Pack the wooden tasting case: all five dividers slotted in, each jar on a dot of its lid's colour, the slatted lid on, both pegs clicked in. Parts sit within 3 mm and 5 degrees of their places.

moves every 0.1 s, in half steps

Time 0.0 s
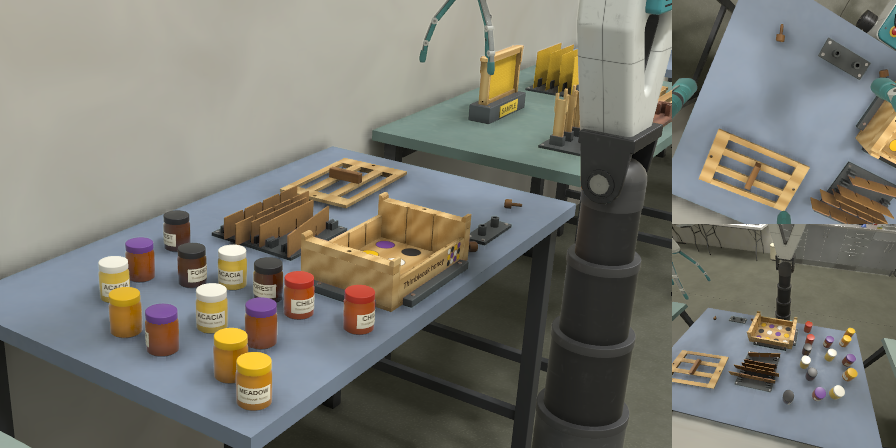C522 R574613783500600500441500420175t500404700i583548700m417548700e662560769

R500498496t500502500i498499500m502499500
Rt500508500i493496501m507496501
Rt500526505i476486506m524486506
Rt500531506i473484506m527484506
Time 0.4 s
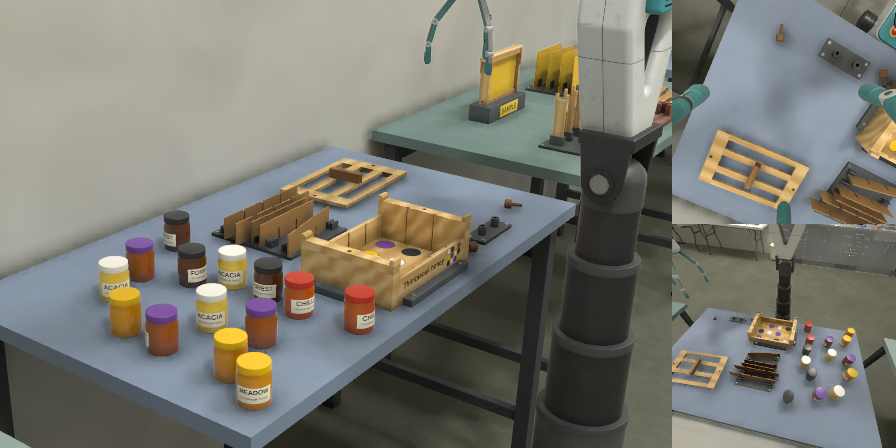C522 R574613783500600500441500420142t500423703i567539704m433539704e662560769

Rt500531504i473484504m527484504
Rt500532501i472484501m528484501
Rt500531499i473484499m527484499
Rt500529497i476486498m524486498
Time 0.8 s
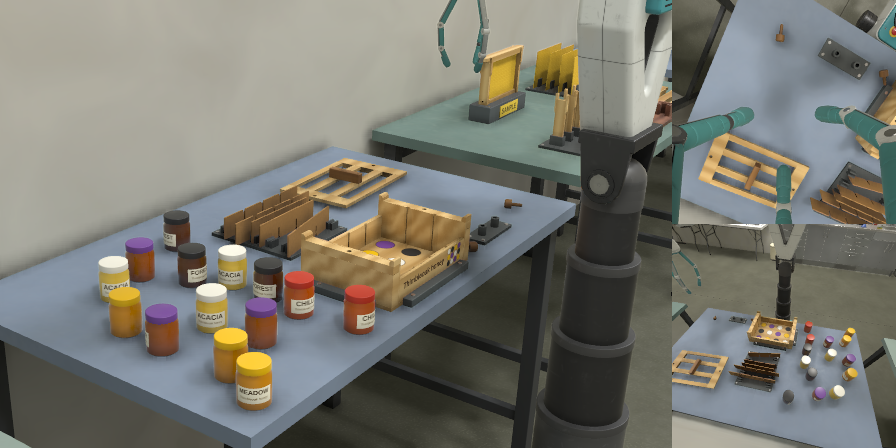C522 R574613783500600500441500420059t500465705i532518705m468518705e662560769

Rt500520495i483490496m517490496
Rt500513495i488494495m512494495
Ri493496496m507496496
Rt500502499i496498498m504498498
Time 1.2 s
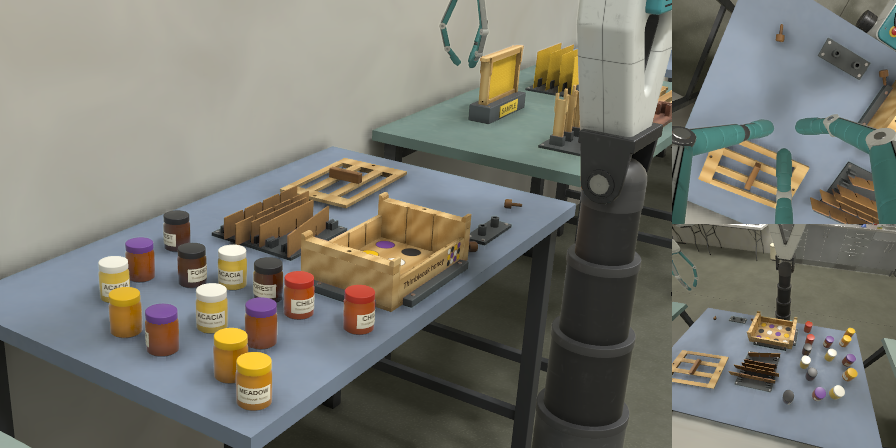C522 R574613783500600500441500420023t500482699i516509700m484509700e662560769

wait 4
R501494494
hold
hold
hold
R500496496
hold
hold
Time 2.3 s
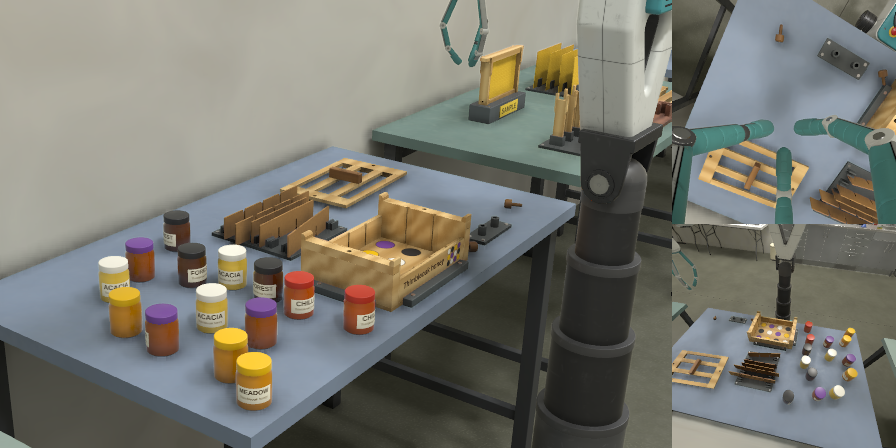C522 R574612782500600500441500420023t500482699i515509700m485509700e662560769

hold
R498498500502500502500
R494500505504502504500
R489504513505504508500
R482506521509506511500
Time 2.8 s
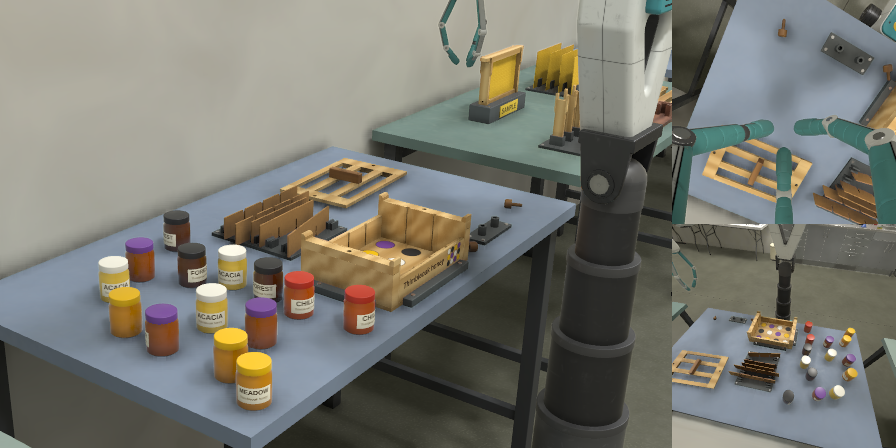C522 R573613784498600502440500420023t500482699i515509700m485509700e663560768

R477508530511508515500
R471510540514508519500e520496496
R466510549518508524500e527496494
R463508557522508528500e527492494
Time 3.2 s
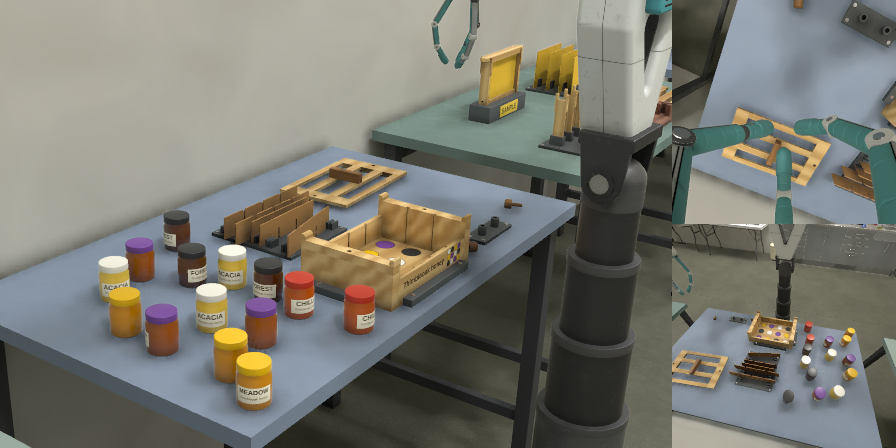C522 R567615792487599510436500423022t500482699i515509700m485509700e665560768

R458504565523506532500e531496493
R458498573527504534500e535494491
R455494577529502537500e533496491
R455486579533500537500e537496489
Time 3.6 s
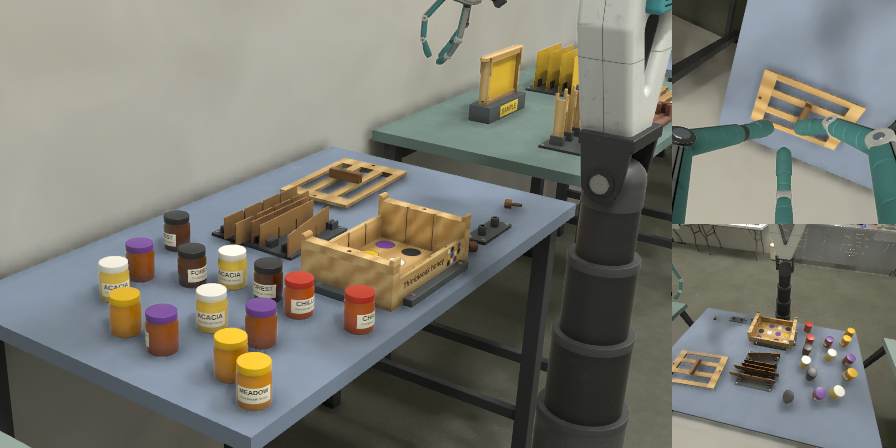C522 R559615805469592524434498425022t500482699i515509700m485509700e669559767

R455480577537496539500e541494487
R456472571539490541500
R459464563541484542500
R460458549543478540500
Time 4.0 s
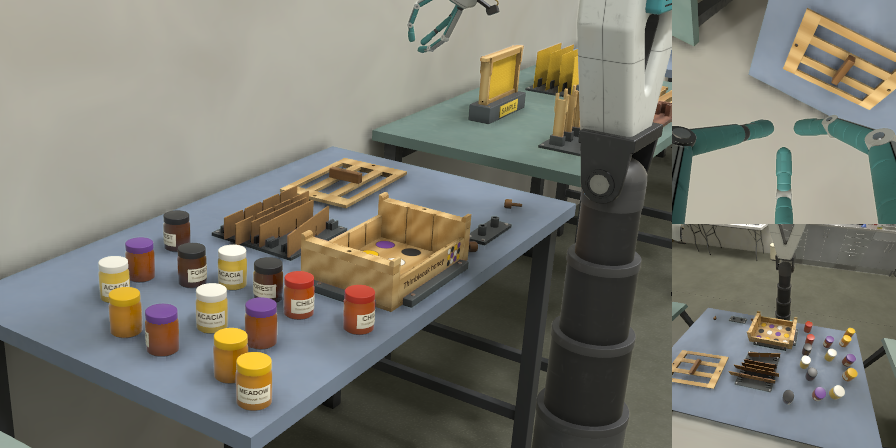C522 R550609819448576540439500421022t500482699i515509700m485509700e675559765

R461454533543472538500e544494484
R463454511543466538500e548486482
R467454487541458536500
R467456463539452533500
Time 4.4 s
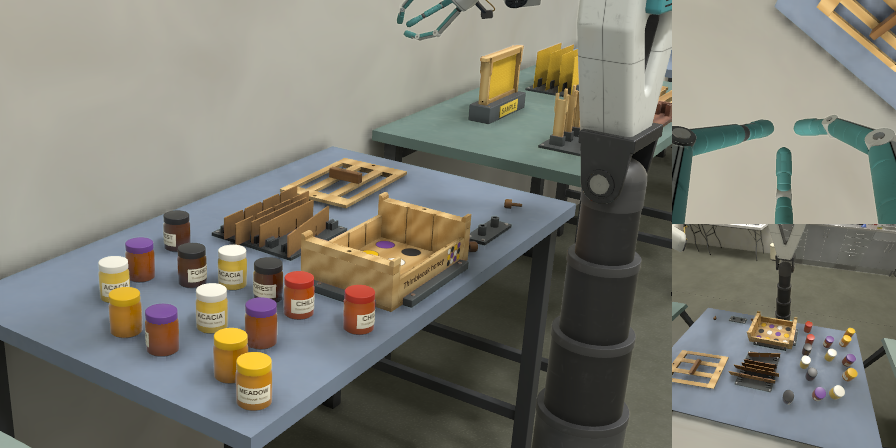C522 R542601821427553543454509412022t500482699i515509700m485509700e682557763

R463456441540444529500
R454458426540438527500
R445462409540432523500
R443474395537428517500e481506506
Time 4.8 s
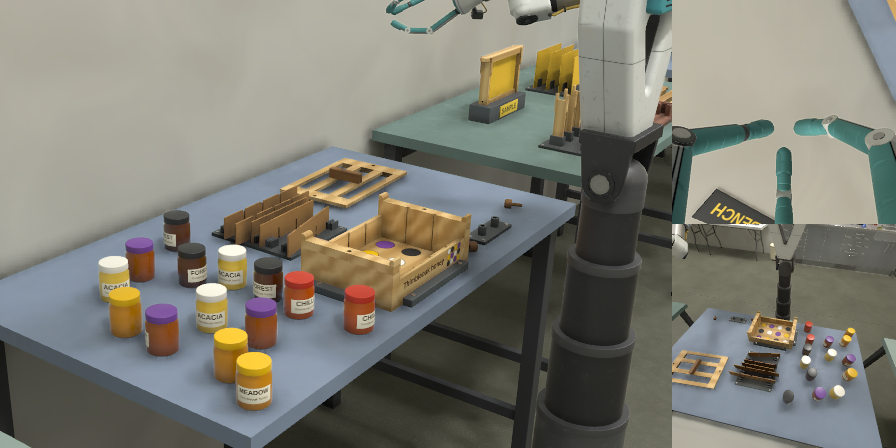C522 R533593808409533524484526405022t500482699i515509700m485509700e685558761

R448498383533426509500e473508512
R465536371531420495500e460512517
R485580362530416480500
R514608375525420468500
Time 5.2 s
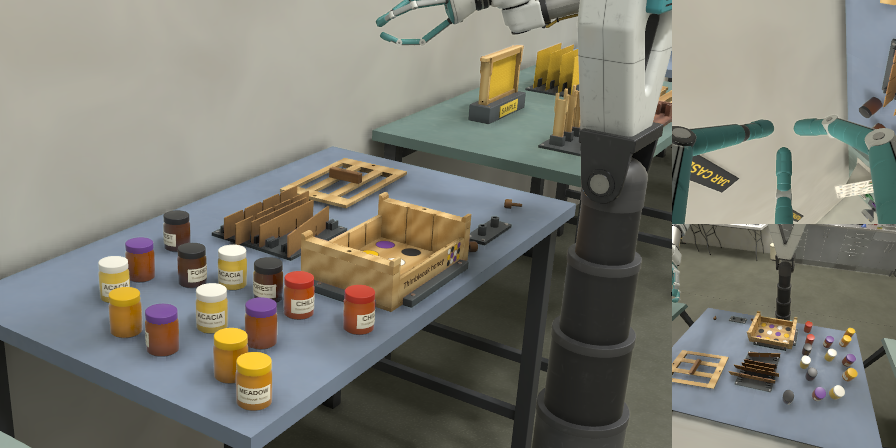C522 R528599786406534490525542413022t500482699i515509700m485509700e680559763

R535630393522428458500
R547644422518436447500
R544646456519448439500e428514522
R529636492517464437500e408524524
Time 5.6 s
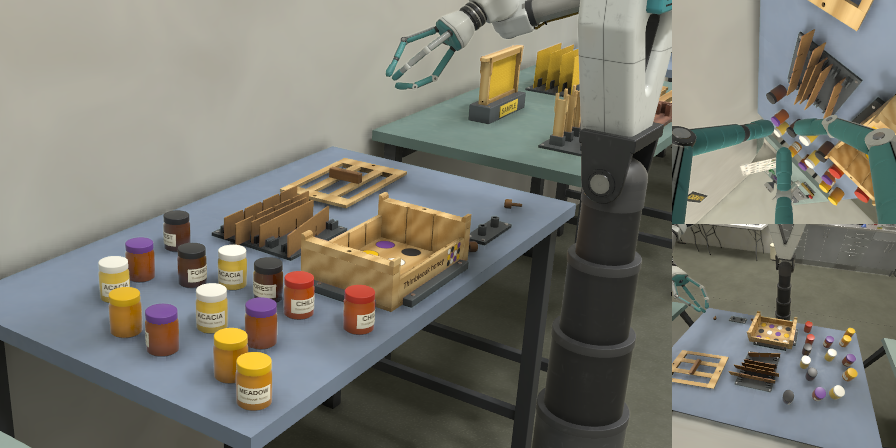C522 R536624773428560465564537433022t500482699i515509700m485509700e672560766

R510620525519478437500e394524523
R496604548521492440500e384522520
R489588561523500442500e378518516
R489574565523508444500e381514510
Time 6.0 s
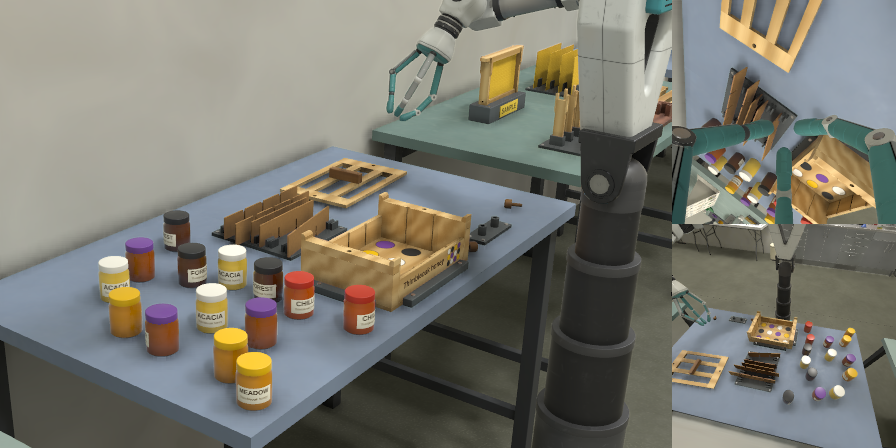C522 R537644781454584470577520440022t500482699i515509700m485509700e654564769

R492562568525512446500e385512504
R496548566524516450500e396508499
R501538562524518454500e402508496
R505528559521520460500e414506493
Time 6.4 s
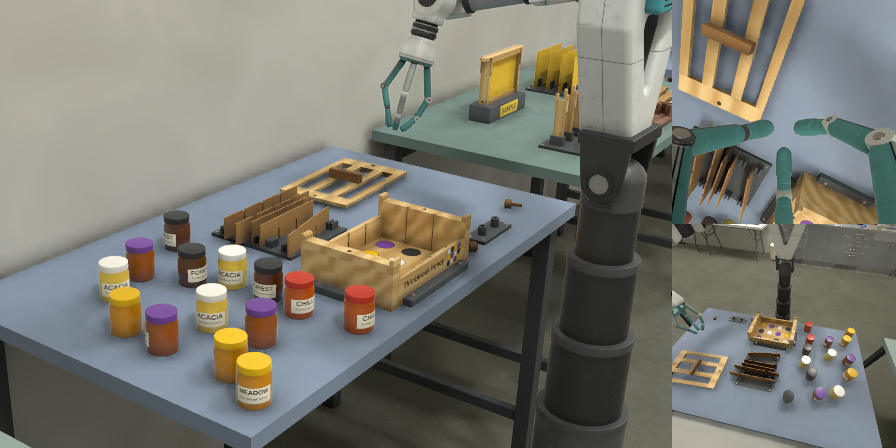C522 R538653793478596484576506435022t500482699i515509700m485509700e637565770

R506518551521520464500e427504490
R506510545521518470500e435504491
R507506535518516473500e441502491
R508502529514514479500e455504490
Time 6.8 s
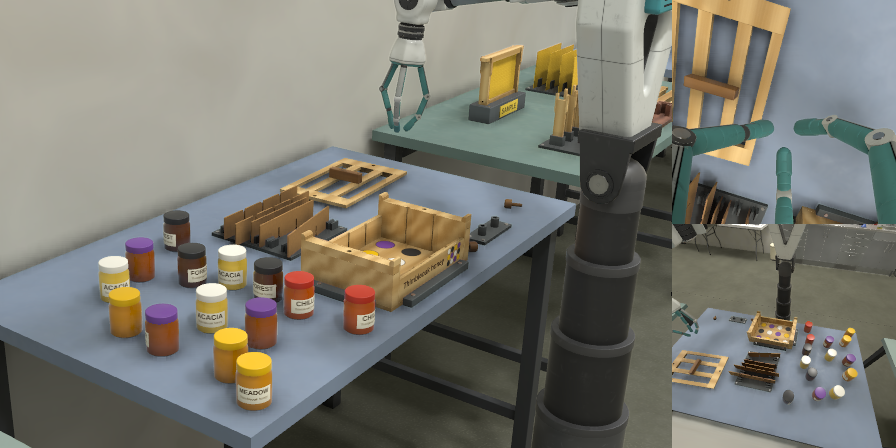C522 R540656802494600495569501428022t500482699i515509700m485509700e626566768

R506500521511512485500
R503498512507508489500
hold
R502498500
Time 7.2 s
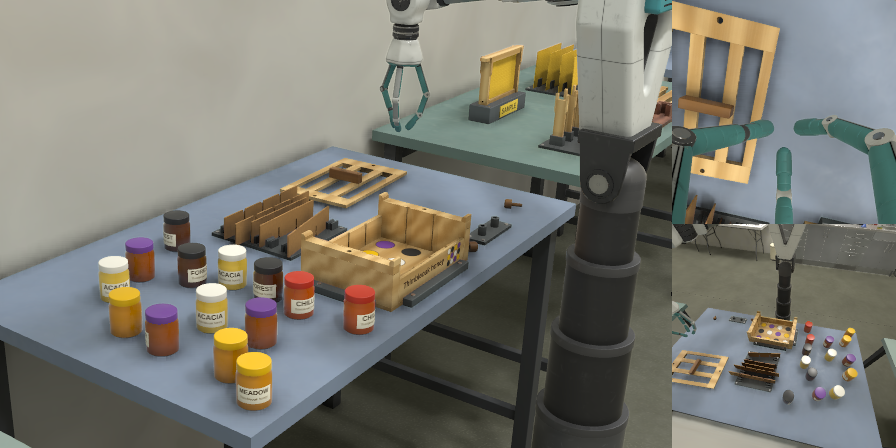C522 R541656805500600499566499425022t500482699i515509700m485509700e621565767

R500496498502500500500
R502496496
hold
hold
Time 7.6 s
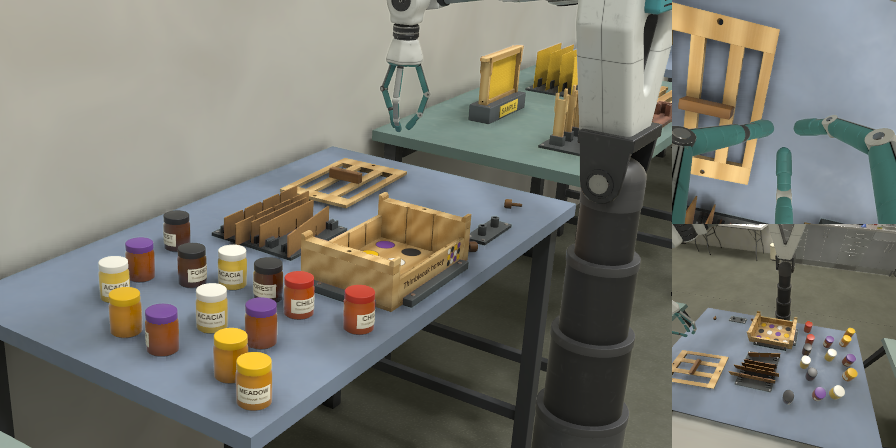C522 R541656805500600500566500425022t500482699i515509700m485509700e621565768

B500501501
B502507505
B505520514
B509535525
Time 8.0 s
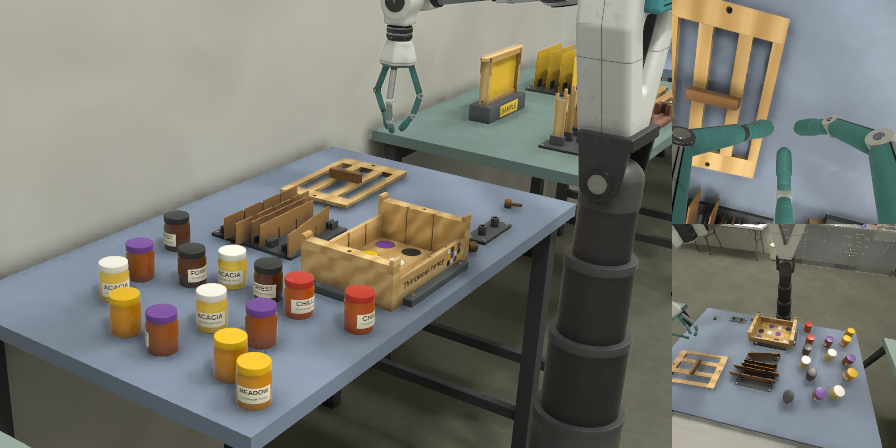C522 R534657801499600499568500426022t500482699i515509700m485509700e616565766

R489494487 B512548534
B514557541
B515562544
B515562545
